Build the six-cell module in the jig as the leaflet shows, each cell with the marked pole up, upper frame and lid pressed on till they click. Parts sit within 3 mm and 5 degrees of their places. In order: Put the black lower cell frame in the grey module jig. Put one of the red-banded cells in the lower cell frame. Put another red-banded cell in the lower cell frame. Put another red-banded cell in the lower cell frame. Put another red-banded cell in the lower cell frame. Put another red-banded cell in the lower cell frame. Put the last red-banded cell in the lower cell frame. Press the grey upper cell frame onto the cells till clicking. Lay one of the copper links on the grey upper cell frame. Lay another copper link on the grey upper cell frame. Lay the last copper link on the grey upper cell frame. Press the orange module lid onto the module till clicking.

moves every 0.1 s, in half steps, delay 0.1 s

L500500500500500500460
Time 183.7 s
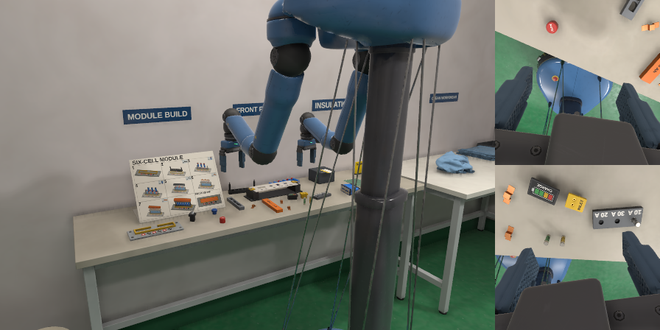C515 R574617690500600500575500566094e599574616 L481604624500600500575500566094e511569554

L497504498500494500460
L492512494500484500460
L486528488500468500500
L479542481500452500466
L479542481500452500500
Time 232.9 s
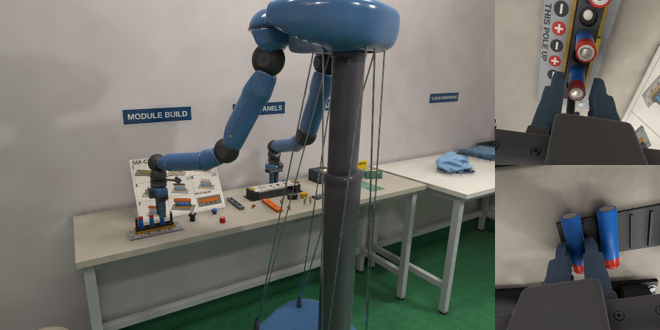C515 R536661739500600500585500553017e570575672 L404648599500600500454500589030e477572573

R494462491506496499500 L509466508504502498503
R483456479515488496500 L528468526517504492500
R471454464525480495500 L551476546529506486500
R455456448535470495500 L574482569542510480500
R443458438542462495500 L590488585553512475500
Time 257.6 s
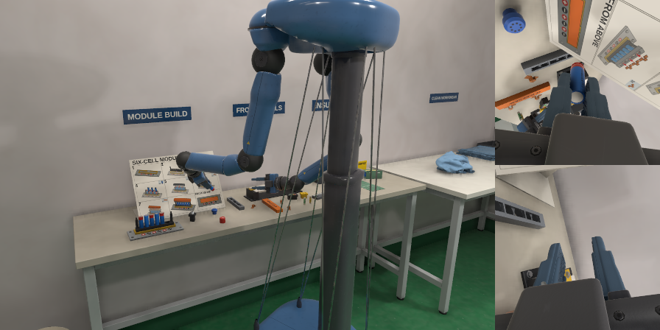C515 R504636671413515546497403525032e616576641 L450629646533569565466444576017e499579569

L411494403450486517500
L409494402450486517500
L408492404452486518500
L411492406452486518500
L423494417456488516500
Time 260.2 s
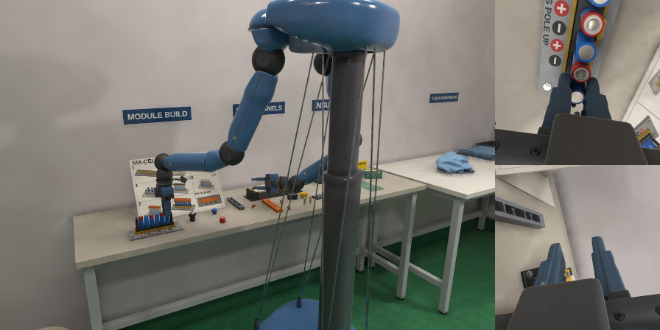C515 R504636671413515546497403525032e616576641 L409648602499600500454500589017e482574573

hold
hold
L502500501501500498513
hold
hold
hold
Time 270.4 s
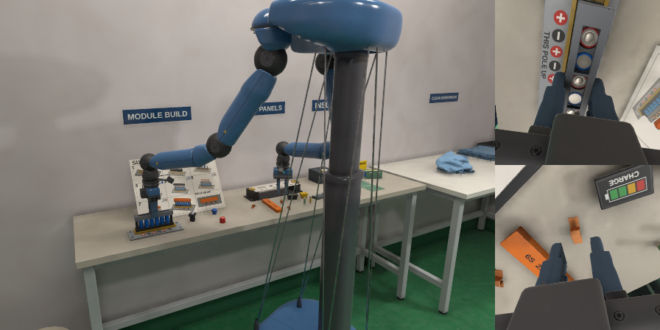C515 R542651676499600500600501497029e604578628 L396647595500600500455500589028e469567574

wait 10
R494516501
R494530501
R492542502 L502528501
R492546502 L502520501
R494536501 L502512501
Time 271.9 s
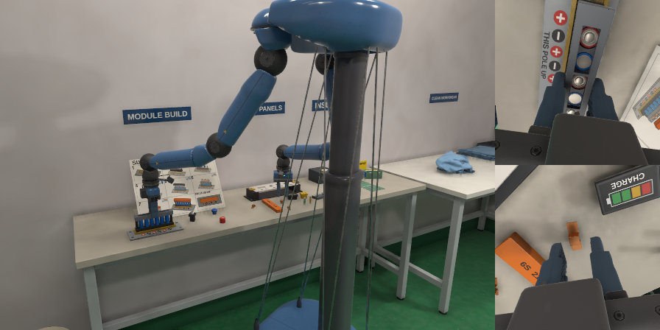C515 R542657676499600500600501497029e603578629 L396647595500600500455500589028e469567573

R497522501500500500480 L502504501500500500513
L500502500
R500502500
hold
hold
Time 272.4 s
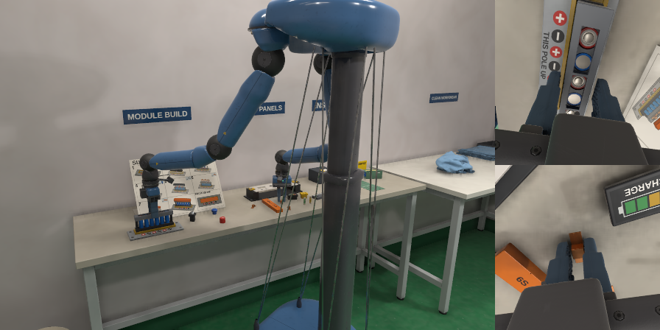C515 R541662676499600500600501497013e602579630 L396647595500600500455500589041e470568573

hold
R501500498498500499496
R500496500 L503492499
R500488500 L500480500
R497476501503498499500 L497464501497500501500
R494466501503494499500 L494450501493500500500
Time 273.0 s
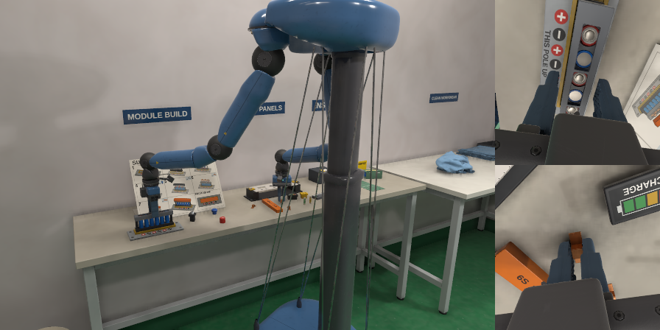C515 R541661676500600499600500497013e602579630 L396645595500600500455500589041e471568573

R478458504503478499500 L487450501486500503500
R456452511506460499500 L482458502481500504500
R430446518510440500500 L486476503486500503500
R412442523513424499500 L493494503494500501500
R408442522513418499500
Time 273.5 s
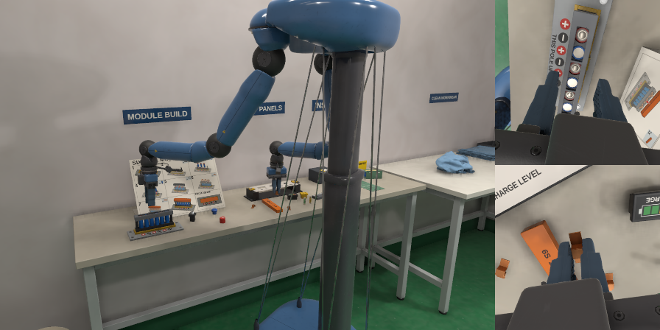C515 R532649678500600505596499527013e599580634 L393633596498599489455509589041e470567576

R414444519510424500500
R437458515508444498500
R462474510507464500500
R483490503
hold
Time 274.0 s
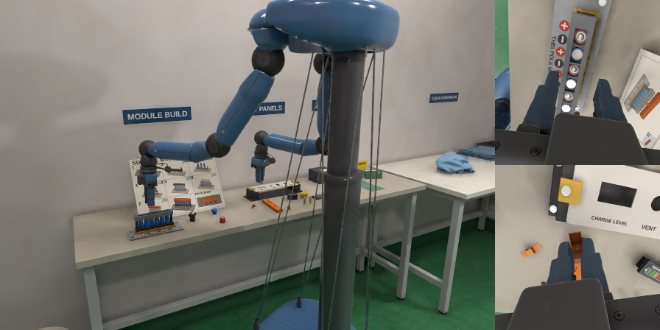C515 R512636683495599513565493576013e587581641 L393634596498599488454509589041e469567576

R500500500500500500500
hold
hold
B500504502
B501512504
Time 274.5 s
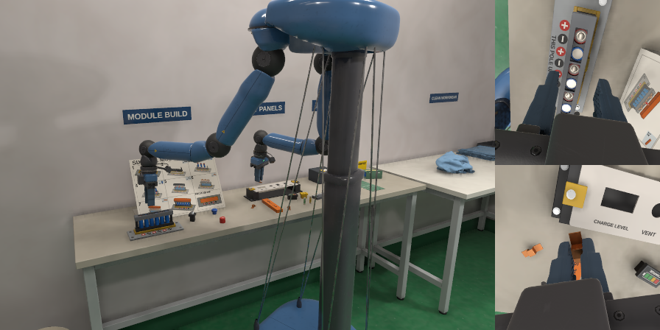C515 R511636683495599513563493577013e587581642 L393634596498599488454509589041e470567576

R501500498 L499500497 B502521507
B503530510
B503538513
B503544515
B503549517
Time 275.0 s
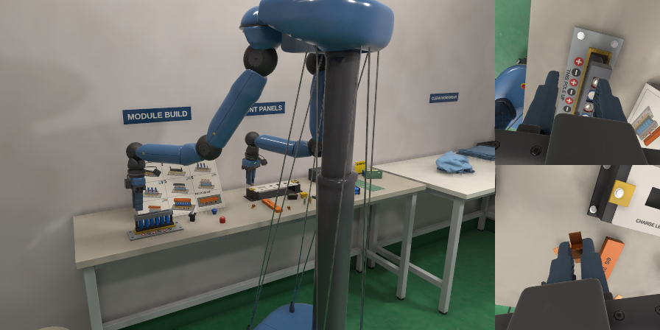C515 R498636670494599513561493579013e577581633 L383633579498599488451509587041e461567564

B503553519
B504555520
B504557520
B504558520
B504558520
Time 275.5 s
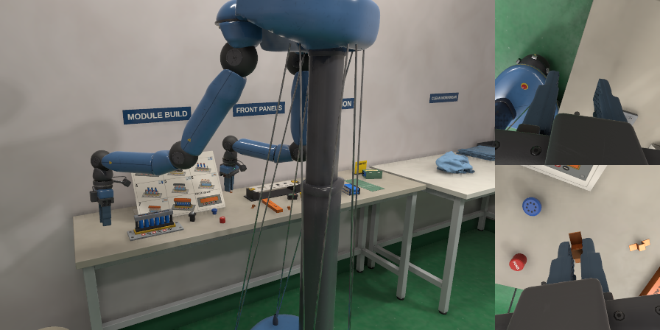C515 R472636643493599513555493583013e553581612 L364634543499599488445509583041e443567535

B504556520
B503553519
B503548517
B503542515
B503535513
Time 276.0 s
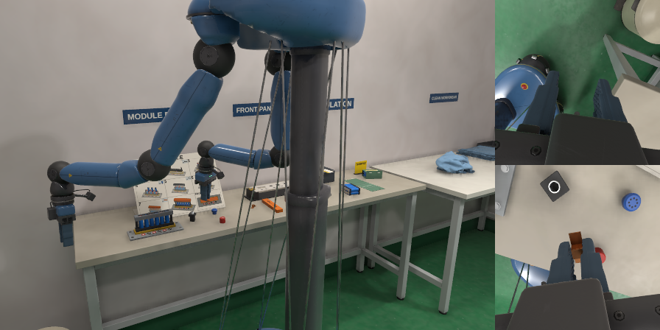C515 R448636614493599513548492587013e532581589 L347634506500599489439509579041e427567504

B502528510
B502521507
B501512504
hold
hold
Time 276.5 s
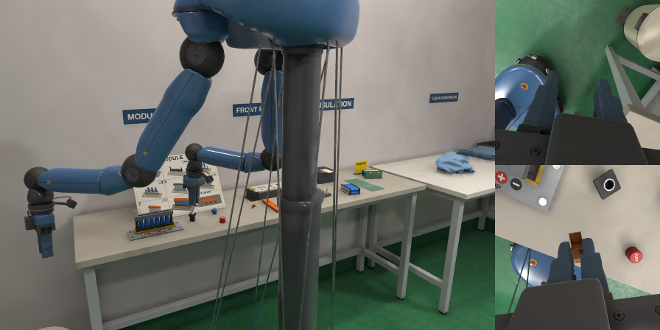C515 R439636602492599512546492589013e522581577 L341634491500599489437509577041e421567489

hold
hold
hold
hold
R483498496503488499500
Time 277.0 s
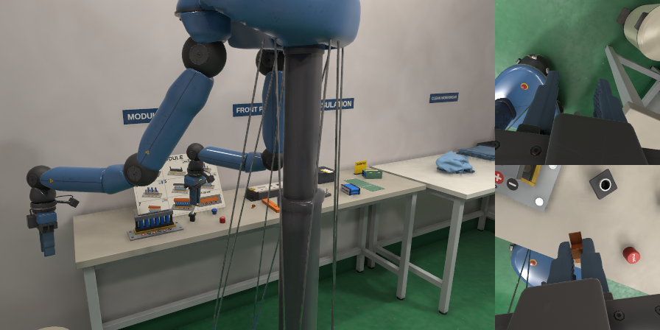C515 R440636603492599512546493589013e522581578 L342634493500599488437509577041e421567489

R463496497504472501500
R435492497507448500500
R410490494511426502500
R396490493513418502500
R397492491513420502500
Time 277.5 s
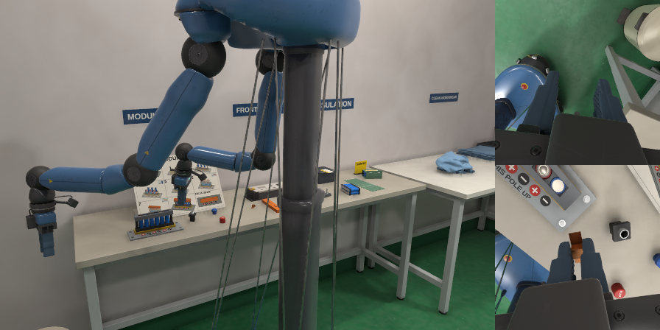C515 R423634601486598514503486599013e512581579 L342634492500599488437509577041e421567489

R417500490511434502500
R442510492506454502500
R469518496504474501500
R488522499502488501500
R499520502
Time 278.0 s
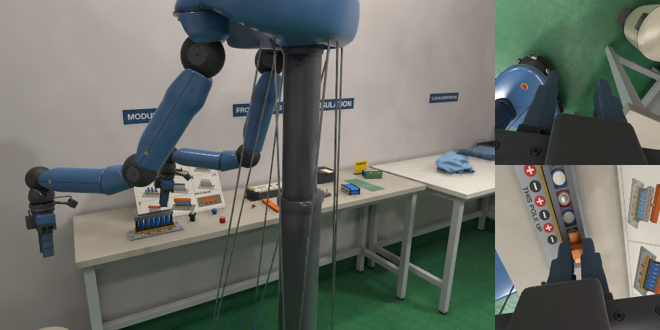C515 R406637600479597513459479589013e498579581 L342634492500599488437509577041e421567489

R500514500
hold
hold
hold
hold
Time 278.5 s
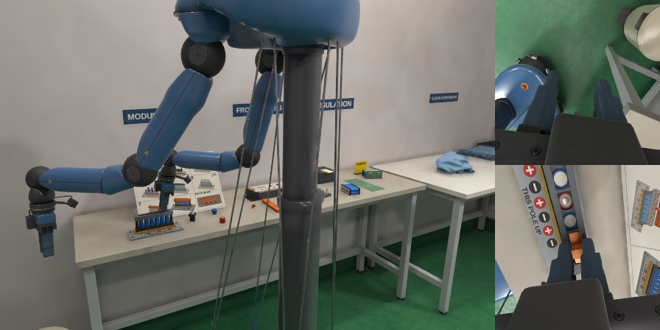C515 R406640600479597513458479588013e498579581 L342634492500599488437509577041e421567489

hold
R502500501
R503500502
R503500502
hold
hold
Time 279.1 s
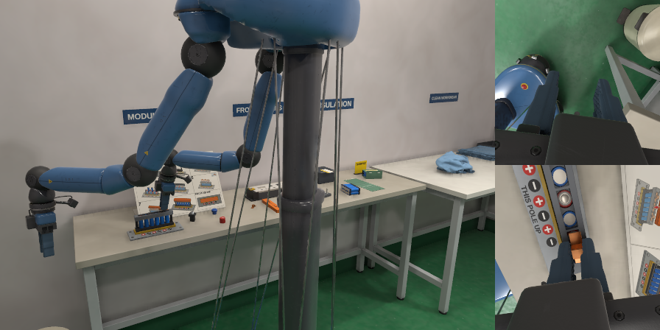C515 R406640600479597513458479589013e498579581 L342634492500599488437509577041e421567489

R502506501
R502512501
R504508501
R506502499498500496500
R503502499492498487500
R500506500487498479500
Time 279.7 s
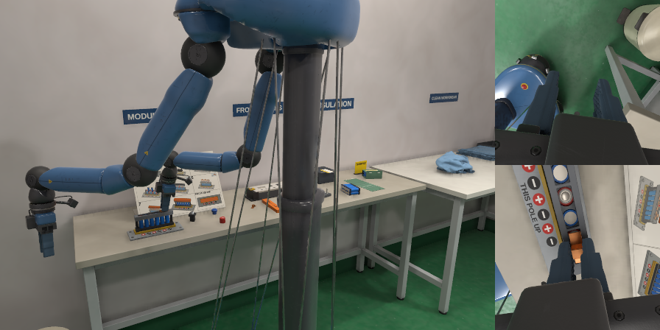C515 R407641600479597512458480589013e498579581 L342634492500599488437509577041e421567489

R499508502486498474500
R499506502485498473500
R499504502490500483500
R499504502
hold
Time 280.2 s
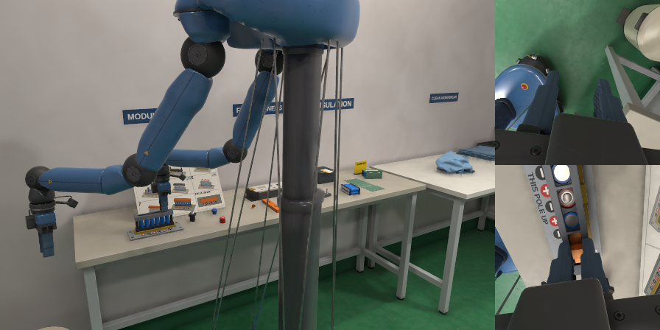C515 R407643600500600500455500589013e485574585 L342634492500599488437509577041e421567489

hold
hold
hold
R500504500501500498513
hold
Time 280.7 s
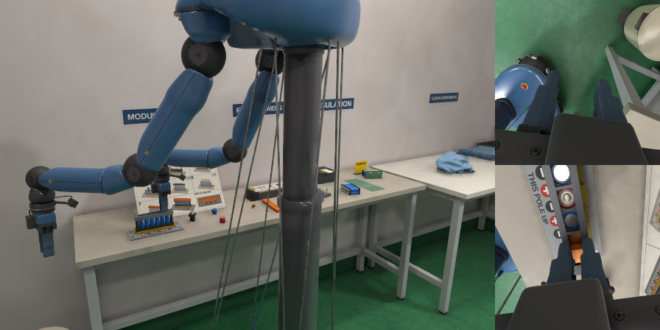C515 R407643600499600500455500589013e485574585 L342634492500599488437509577041e421567489

hold
hold
R500496500
R500486500
R508478503500504500505
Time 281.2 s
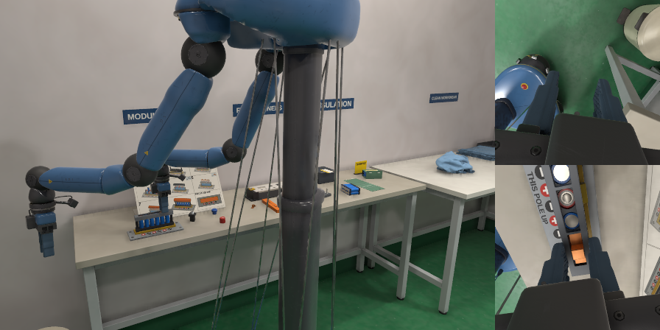C515 R407643600500600500455500589026e484574585 L342634492500599488437509577041e421567489

R522474510500508500500
R548480525499516502500
R579492544497528501500
R601502554498536499500
R607508556498538499500
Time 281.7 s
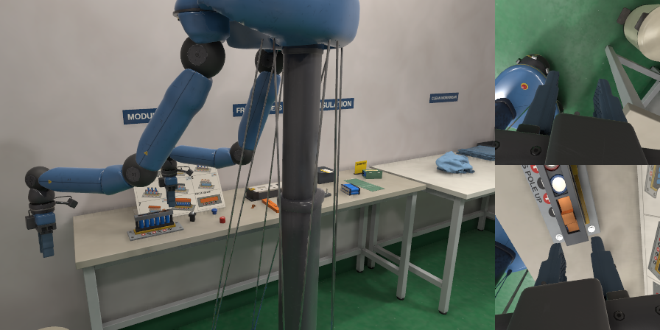C515 R417638606500600499467501594031e494577585 L342634492500599488437509577041e421567489

R606508557498538499500
R603508555499538497500
R600508553499538497500
R596508551498538499500
R595506549497538498500
